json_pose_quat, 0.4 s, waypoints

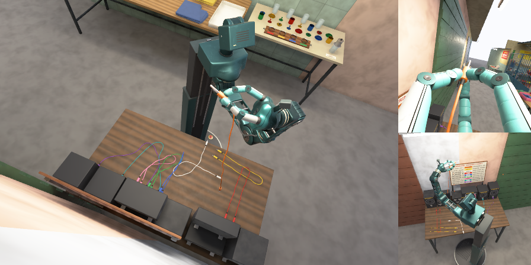R 410 -247 933, -58 -78 24, -81 51 -30, 8, tips 0 -13 151, 10 6 151, -11 7 152. Base. Camera 676 -496 1374, -39 28 -88, 40 91 11
{"arm": {"position": [0.410, -0.247, 0.933], "rotation": [0.639, 0.187, -0.588, 0.460], "gripper": 0.008, "thumb": [0.000, -0.013, 0.151], "index": [0.010, 0.006, 0.151], "middle": [-0.011, 0.007, 0.152]}, "base": [0.000, 0.000, 0.000]}

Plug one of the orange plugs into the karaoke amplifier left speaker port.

{"arm": {"position": [0.404, -0.247, 0.934], "rotation": [0.638, 0.186, -0.589, 0.460], "gripper": 0.000, "thumb": [0.000, 0.000, 0.144], "index": [-0.009, -0.005, 0.138], "middle": [0.006, -0.005, 0.141]}, "base": [-0.001, 0.000, -0.110]}
